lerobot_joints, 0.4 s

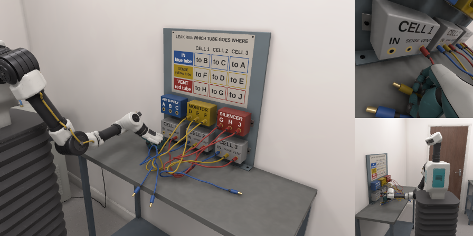R joints 14 12 74 -24 -64 77, 513 -417 -3, 21 1 -98, 37 -93 7, 0, tips 18 36 106, 20 56 107, 6 44 67, -10 41 59, -22 41 53. Torso joints 443. Base. Camera -557 -994 636, 86 37 -36, 40 -91 1
{"j1.pos": 14.3, "j2.pos": 12.4, "j3.pos": 74.1, "j4.pos": -23.6, "j5.pos": -63.7, "j6.pos": 77.2, "grip.pos": 0, "thumb_x.pos": 17.7, "thumb_y.pos": 36.3, "thumb_z.pos": 105.8, "index_x.pos": 19.6, "index_y.pos": 56.1, "index_z.pos": 107.2, "middle_x.pos": 6.3, "middle_y.pos": 43.8, "middle_z.pos": 66.6, "ring_x.pos": -9.9, "ring_y.pos": 41.4, "ring_z.pos": 58.8, "little_x.pos": -21.6, "little_y.pos": 40.8, "little_z.pos": 52.7, "t1.pos": 442.6, "forward.pos": 0.0, "left.pos": 0.0, "turn_left.pos": 0.0}

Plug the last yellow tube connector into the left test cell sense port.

{"j1.pos": 14.3, "j2.pos": 12.4, "j3.pos": 73.6, "j4.pos": -23.7, "j5.pos": -63.3, "j6.pos": 77.4, "grip.pos": 12, "thumb_x.pos": 17.8, "thumb_y.pos": 27.9, "thumb_z.pos": 107.7, "index_x.pos": 17.5, "index_y.pos": 65.0, "index_z.pos": 107.9, "middle_x.pos": 6.3, "middle_y.pos": 43.2, "middle_z.pos": 73.7, "ring_x.pos": -9.9, "ring_y.pos": 40.5, "ring_z.pos": 64.9, "little_x.pos": -21.2, "little_y.pos": 39.4, "little_z.pos": 58.9, "t1.pos": 442.5, "forward.pos": 0.0, "left.pos": 0.0, "turn_left.pos": 0.0}
